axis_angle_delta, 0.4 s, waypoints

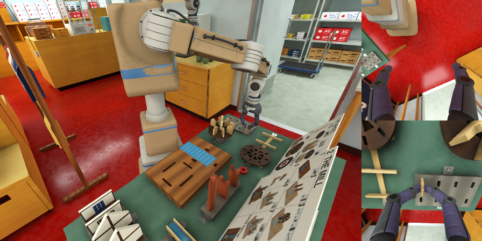R 449 -192 46, 0 0 -100, -49 87 0, 0, tips 0 -8 145, 0 9 145. L 318 317 363, 0 0 -100, -1 100 0, 126, tips 0 75 146, 0 -74 147. Base. Camera -70 -834 597, 20 81 -55, 96 -27 -4

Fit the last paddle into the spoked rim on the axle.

right position: -0.4 0.2 2.9; rotation: 0.04 -0.12 -0.99 0.2; gripper: 0.0; thumb: 0.0 1.2 -0.6; index: 0.0 -1.8 -0.9
left position: 0.0 0.0 0.0
base: 0.0 0.0 0.0
